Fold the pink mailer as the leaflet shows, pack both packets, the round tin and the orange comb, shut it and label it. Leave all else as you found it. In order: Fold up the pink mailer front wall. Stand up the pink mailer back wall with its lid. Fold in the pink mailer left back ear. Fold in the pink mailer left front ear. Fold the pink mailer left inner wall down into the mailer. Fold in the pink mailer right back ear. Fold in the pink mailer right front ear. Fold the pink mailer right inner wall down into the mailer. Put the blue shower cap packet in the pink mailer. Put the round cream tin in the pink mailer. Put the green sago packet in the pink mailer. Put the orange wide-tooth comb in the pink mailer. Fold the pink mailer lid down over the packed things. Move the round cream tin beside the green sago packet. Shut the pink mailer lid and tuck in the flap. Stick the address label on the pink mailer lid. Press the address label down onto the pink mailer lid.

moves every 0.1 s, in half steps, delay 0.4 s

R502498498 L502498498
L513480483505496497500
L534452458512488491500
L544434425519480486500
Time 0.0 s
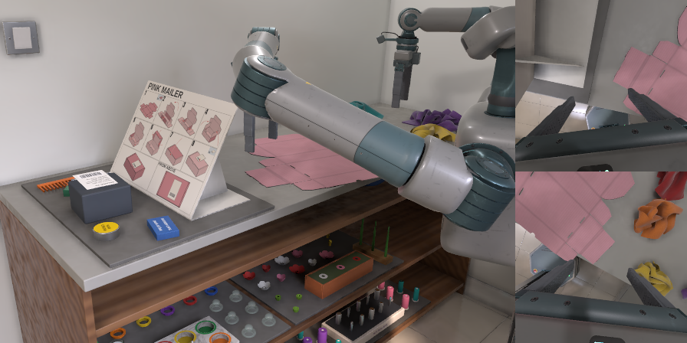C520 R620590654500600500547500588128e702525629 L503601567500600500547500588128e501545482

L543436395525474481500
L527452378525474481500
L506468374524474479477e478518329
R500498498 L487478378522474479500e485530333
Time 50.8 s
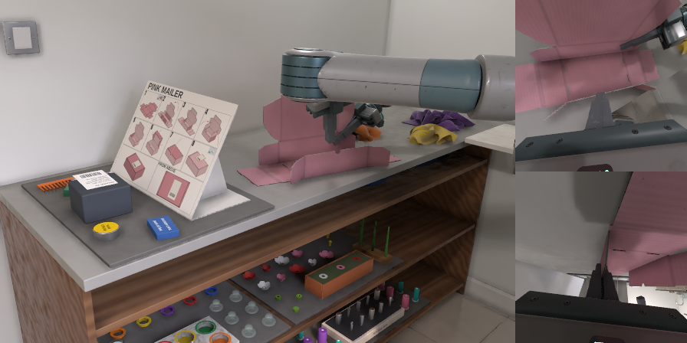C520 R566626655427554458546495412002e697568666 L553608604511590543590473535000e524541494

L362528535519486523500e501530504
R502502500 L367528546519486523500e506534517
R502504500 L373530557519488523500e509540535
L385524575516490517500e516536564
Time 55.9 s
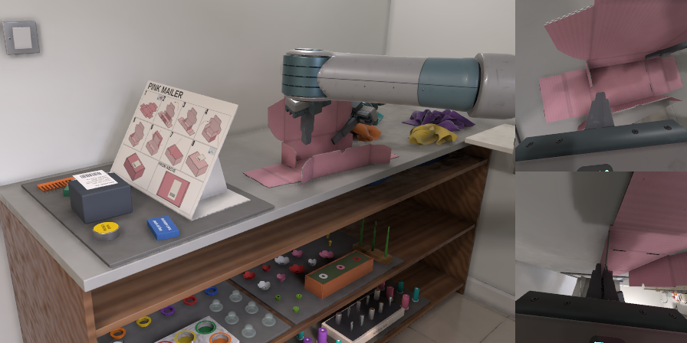C520 R566626658431554452555495416002e692570665 L539611606505592538586477546000e524541496

L513600465481500490500
L508614500484500491500
L482590522
L450552533
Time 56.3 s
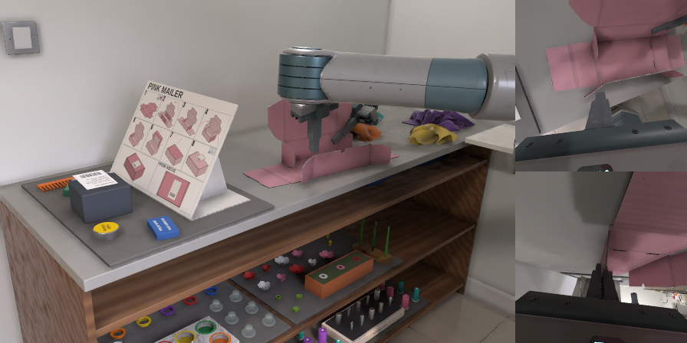C520 R566626658431554452555495416002e692570665 L542611584508595530585477548000e521539480

L428520548
L429508562500500498500e512508567
L449506580502500498500
L472506592502500498500
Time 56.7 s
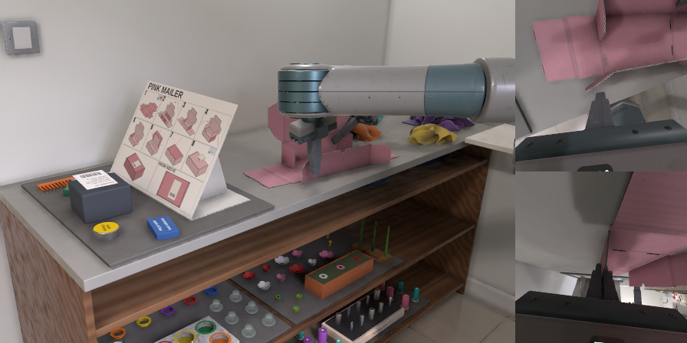C520 R566626658431554452555495416002e692570666 L543627581513597521584477550000e522548484

L506504595501500496500
L533504589499500494500
L561502575492498491500
L581502556485498489500
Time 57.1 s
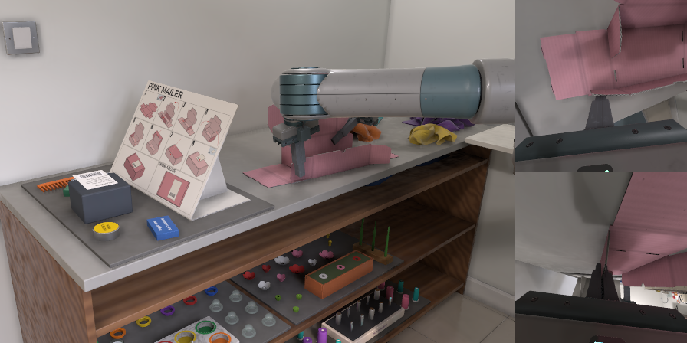C520 R566626658431554452554495416002e692570666 L532630590515597520583477550000e523550493

L595500525481500488500
L598500498481500488500
L570498483486500491500
L540498485
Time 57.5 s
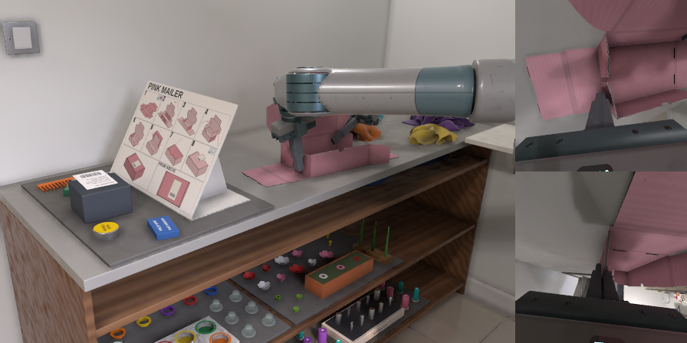C520 R566626658430554453553496416002e693570666 L535631605518596519582474551000e528552508

hold
hold
hold
L500492498502500502500
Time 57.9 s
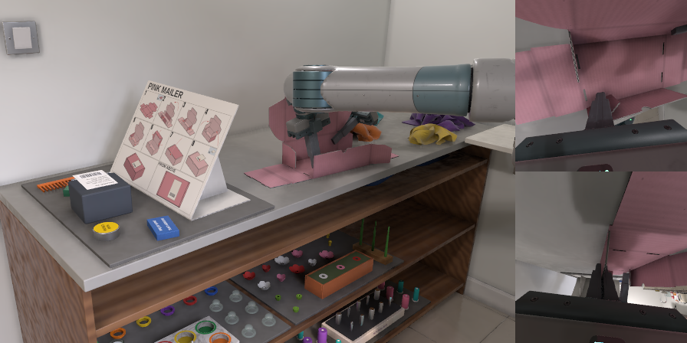C520 R566626658431554452555495417002e692570666 L549632607524597509581475553000e532552516

L495458505512500508500
L488420513521500514500
L481388518528500519500
L472380514531498522500e478432454
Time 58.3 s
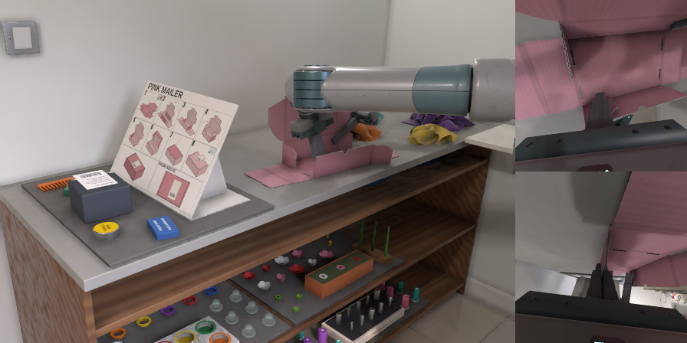C520 R566626658431554451555495417002e692570666 L551632607525596508580475554000e532552517

L448402497531498522500e476444434
L421434476532500524500
L400470453532500524500
L394490441532500524500
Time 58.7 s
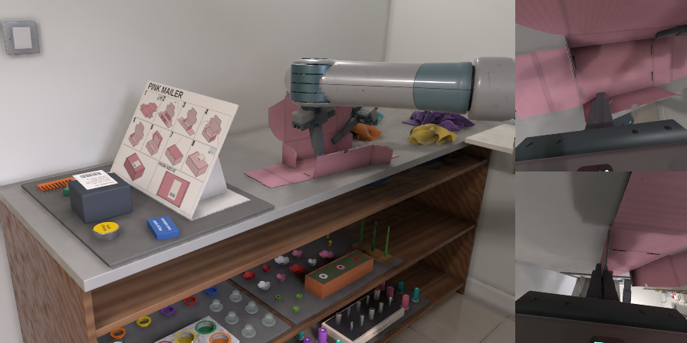C520 R566626658431554451555495417002e692570666 L549622609519597517582475552000e530547513

L410510421533500522500
L430524402533498522500
L450534388534498524500
L459536382532498524500
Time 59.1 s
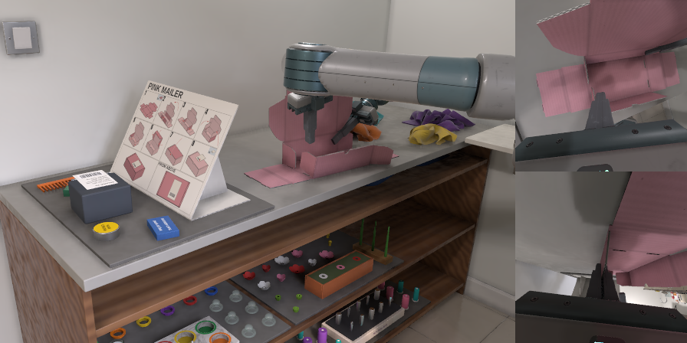C520 R566626658431554452555495417002e692570666 L539610607507594533585477548000e525539499

L464544385532500524500
R502502498500500502500 L464554397532500524500
R504498499497500507500 L466578423532500524500
R506490501493500514500 L470592453531500522500
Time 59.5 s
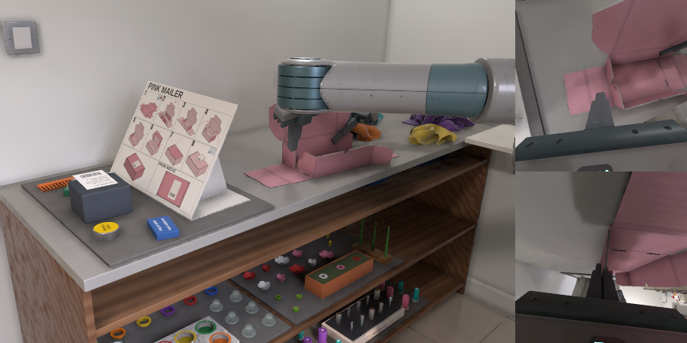C520 R566626658431554452555495417002e692570666 L525613593495586550587480545000e521544475

R509484504488500519500 L481576477522500516500
R509480504486500521500 L492544491
R507484505489500517500 L499514496
R507490503494500511500
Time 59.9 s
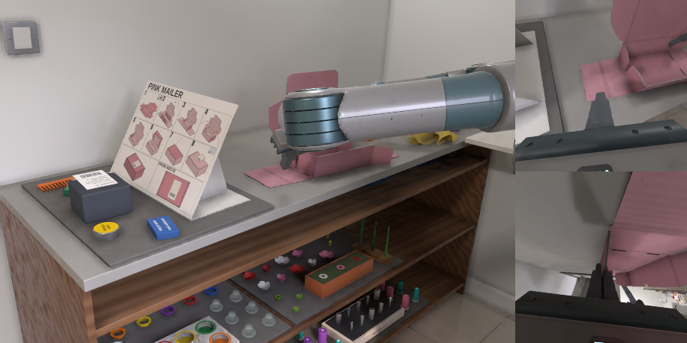C520 R566626658431554452555496417002e693571666 L519621576483575564589484542000e523554450

hold
R502498500
hold
hold
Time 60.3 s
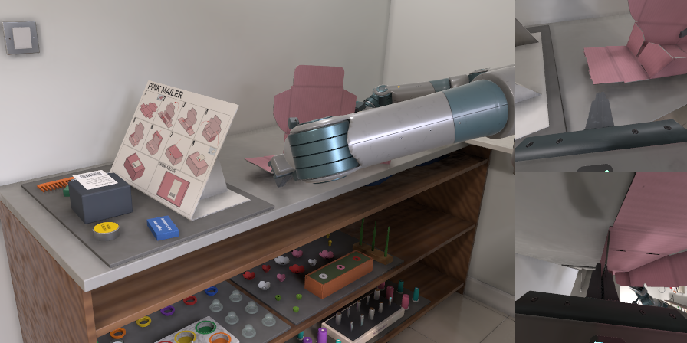C520 R567623658427544448556495417002e696575664 L516631574479567571590486540000e526564443

L493510516e495500526
L484518532
L475518546
L471512549
R499506496505500495500 L477504537
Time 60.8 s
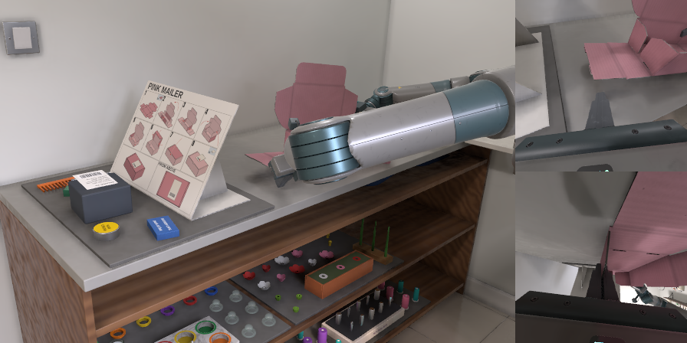C520 R568623658426543448556495417002e696576664 L517631574479567571590486540000e526564443

R497512495510500490500 L488496523
R494518493513500483500 L499470515496502493500
R492518493513500483500 L508438517490506484500
R494512493510498488500 L520414526487510478500
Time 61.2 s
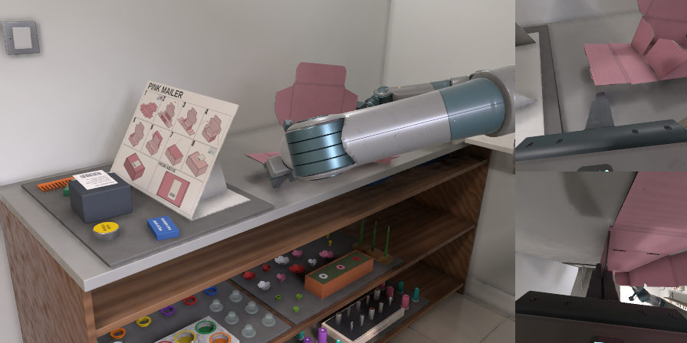C520 R568623659426543448555495417002e696576664 L513634580479567571590486540000e525564450

R499508496 L530408535485510477500
L540414545482510473500
L546422556477510470500
L555434566475510467500
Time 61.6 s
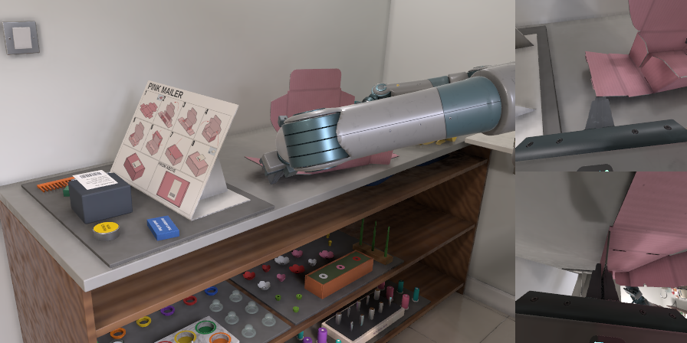C520 R566625658429551451554495416002e694572665 L512631583482569570590484540000e523561454

L558446572474510465500
L552462573474508465500
Re489506496 L543476571474508463510e511490629
R504504491 L535492570474508463500
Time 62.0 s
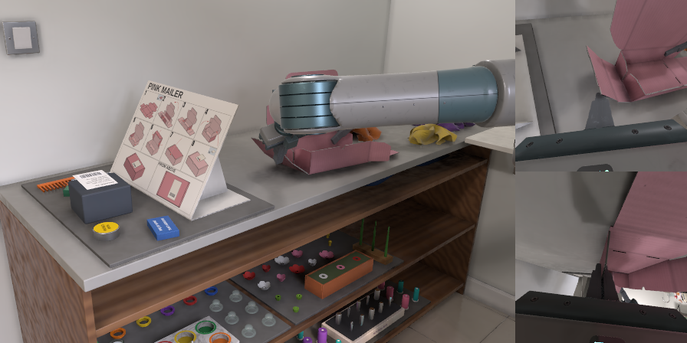C520 R566626658430554453553495415002e693571665 L517617589495577564589475537000e521547463

L536502572474506463516
L544516564471504471500
L557532558468502482523
L563548548467504489500
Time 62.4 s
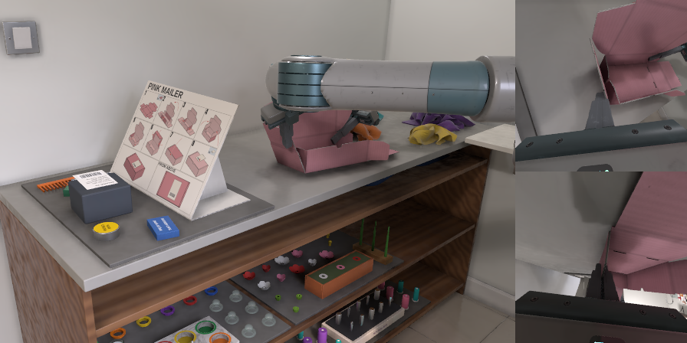C520 R566626659429554455551496414003e694570666 L523610599513585552585464538004e521542480

L571562548468506492511
L564576542468506492500
L554588536467504491500
R496504503498498498500 L492502502502500500500
